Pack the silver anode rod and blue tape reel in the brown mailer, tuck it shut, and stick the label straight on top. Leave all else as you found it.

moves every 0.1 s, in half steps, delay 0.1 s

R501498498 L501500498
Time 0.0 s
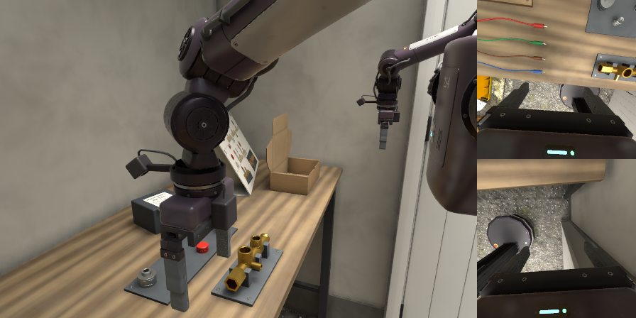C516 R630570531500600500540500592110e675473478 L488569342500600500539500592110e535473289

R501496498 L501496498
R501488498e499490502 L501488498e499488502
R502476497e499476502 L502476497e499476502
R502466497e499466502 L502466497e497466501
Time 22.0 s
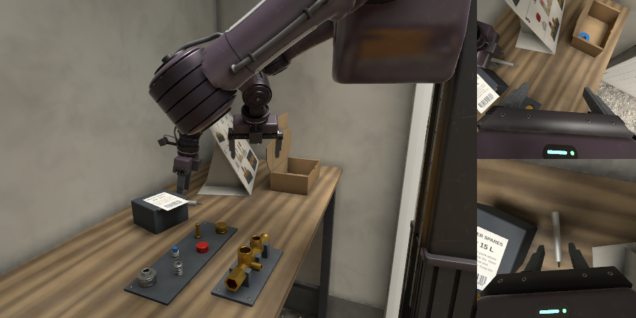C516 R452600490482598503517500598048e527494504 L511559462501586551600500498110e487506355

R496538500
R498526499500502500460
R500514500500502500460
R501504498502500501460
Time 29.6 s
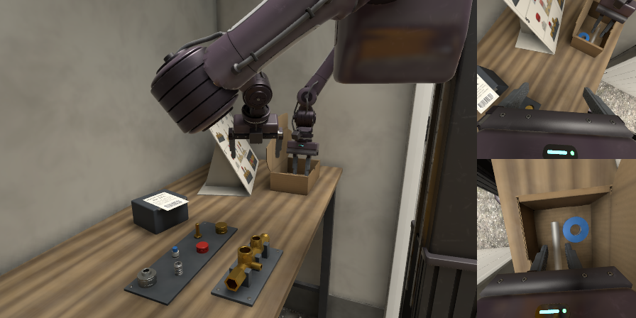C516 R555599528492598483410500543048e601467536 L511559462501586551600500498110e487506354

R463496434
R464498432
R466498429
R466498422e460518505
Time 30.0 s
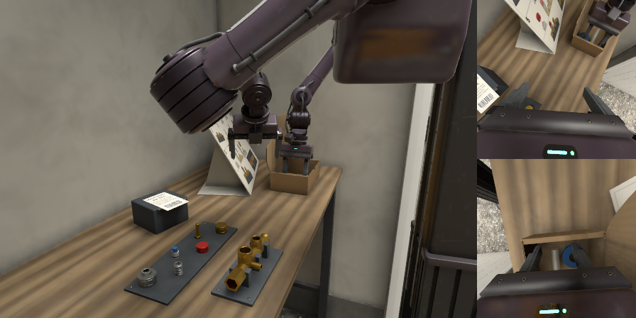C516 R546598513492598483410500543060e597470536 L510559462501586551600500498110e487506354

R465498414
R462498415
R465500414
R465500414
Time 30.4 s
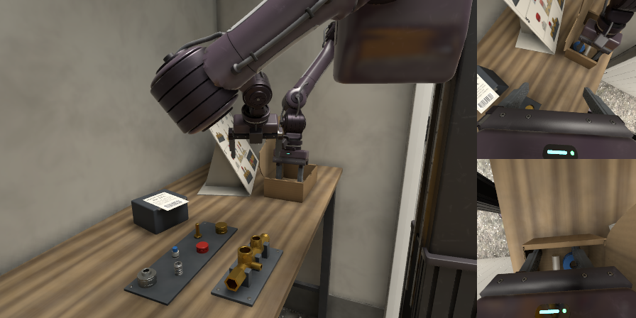C516 R537599493492598483410500543060e587476537 L511559462501586551600500498110e487506354

R466498417
R471498429
R479498443
R487498465
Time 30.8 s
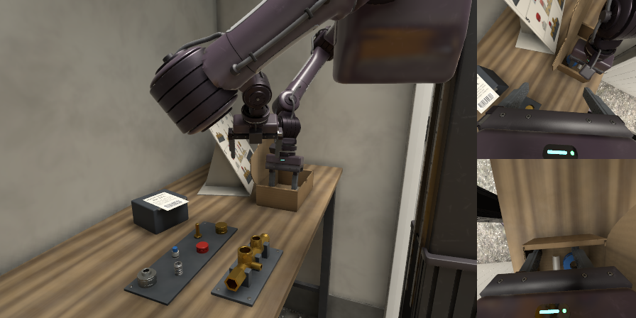C516 R532599480492598483410500543060e577482535 L511559462501586551600500498110e487506354

hold
hold
hold
hold
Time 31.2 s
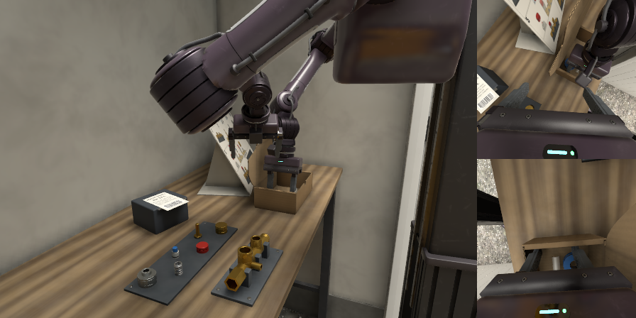C516 R531599478492598483410500543060e576483535 L511559462501586551600500498110e487507354

R505476507
R510450515
R516426520502504501500
R523414524500508500496
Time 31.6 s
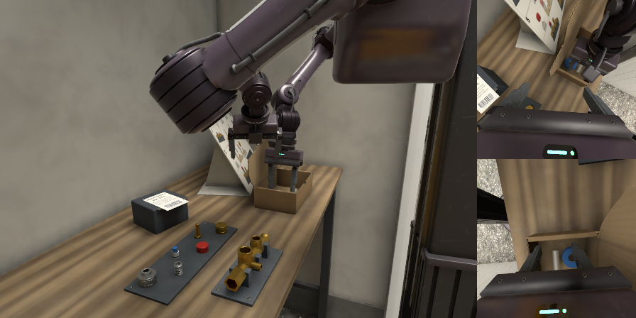C516 R533586482491598483410500544060e583477537 L511559462501586551600500498110e487506354

R532416536499514502500
R538424551499520502500
R540430563499524502500
R537436569497524501500
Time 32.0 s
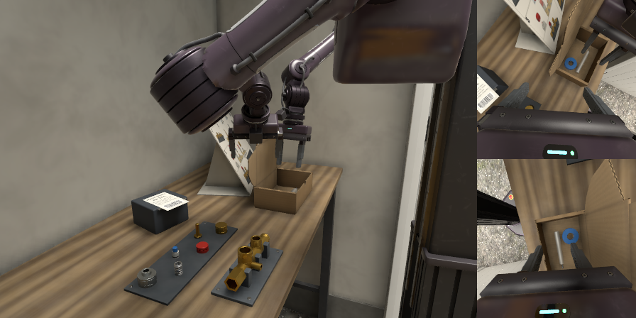C516 R541570495487598484418499558056e604464535 L511559462501586551600500498110e487507354

R532440575497524501500e588462464
R524444580497524501500e579474461
R517450585499526502500e559486464
R509458587499528502500
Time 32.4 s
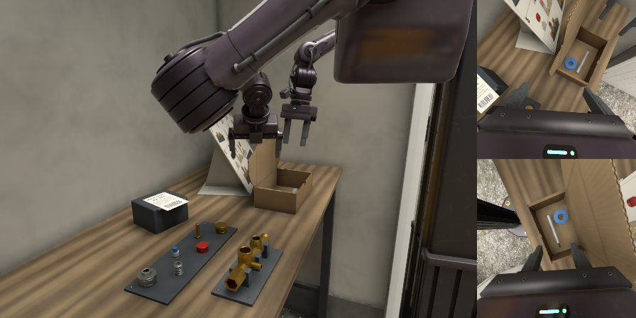C516 R545560511484597485429499570056e622457526 L511559462501586551600500498110e487506354

R500470573497526501500
R494482556499520502500
R495490529500510500500
R501496507500504500500
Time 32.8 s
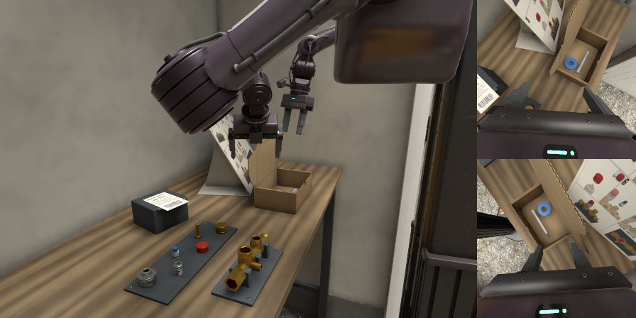C516 R545555524481597486440500580056e625456524 L511559462501586551600500498110e487507354

hold
hold
hold
hold
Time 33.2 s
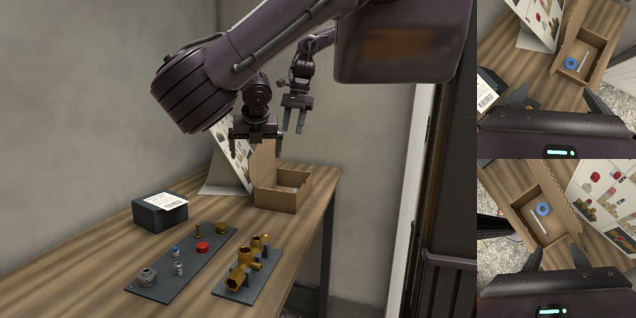C516 R545555523481597486440500580056e625456524 L511559461501586551600500498110e487507354

B497501498
B486503490
B471507480
R511494492 B458511471
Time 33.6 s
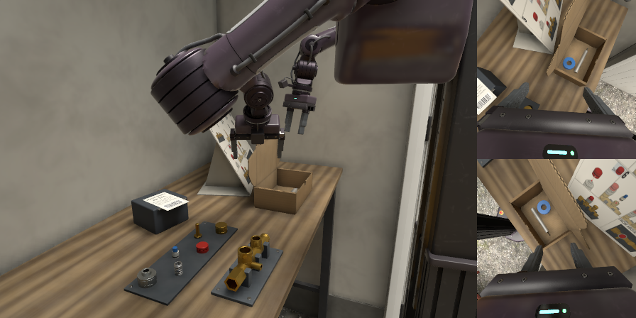C516 R552556522481597486443501582056e635456519 L516560461503586551600499495110e491507354

B449513465
B445514462
B445515463
B452513466
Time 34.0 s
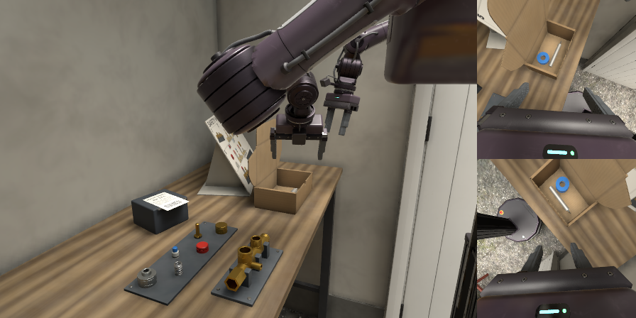C516 R589555510479597489452499588056e667456499 L546558453508586551599500484110e505507351

B462510473
B475507482
B489503492
hold
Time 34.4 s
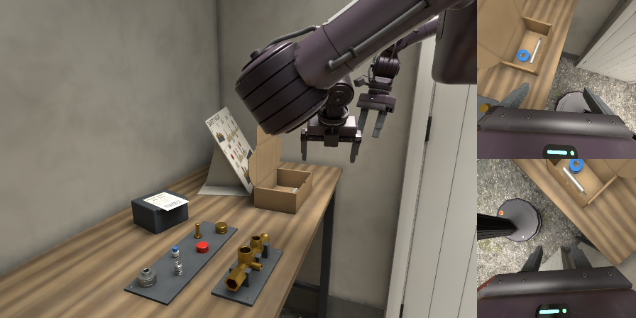C516 R605555502478597490458499591056e682456488 L559559448511586550598500478110e513507349

hold
hold
hold
hold
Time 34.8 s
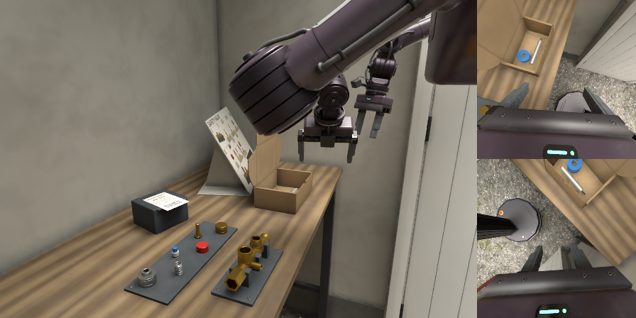C516 R602556504479597490457500590056e682456488 L556559450512586550598500478110e513507349

hold
hold
hold
hold
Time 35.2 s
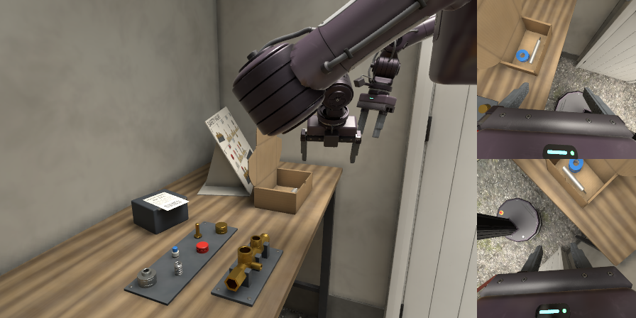C516 R604555503478597490457500590056e682456488 L557559449511586550598500478110e513507349

R474494511500498500500 L481488510500496500460
R447486521500494500500 L460476519500492500460
R425484532500492500500 L438474530500490500460
R410486542500492500500 L423476540500488500500
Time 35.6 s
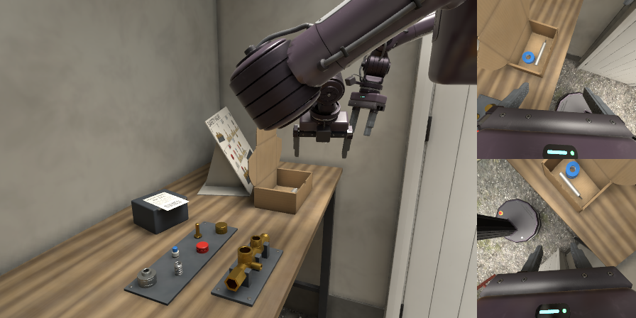C516 R593553508479597489454500589056e674459495 L549555454509586550599500483106e511504351

R404492545500492500500 L417482543500486500460
R404494545500492500500 L415490542500486500464
R408498543503492499500 L416500540500486500500
R408500543503492499500 L417506539500486500500
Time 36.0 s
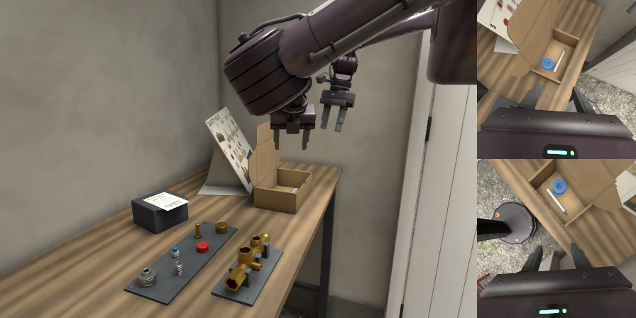C516 R569553520480597488448500585056e655465507 L528554465503586550600499494056e510500356

R407502544502492501500e394518530 L417512539501486503500e498482529
R407506544500492500500e390512521 L421518536502488501500e500482530
R408510547502492501500 L434520528500490500500
R411514545502492501500 L452516517500492500500
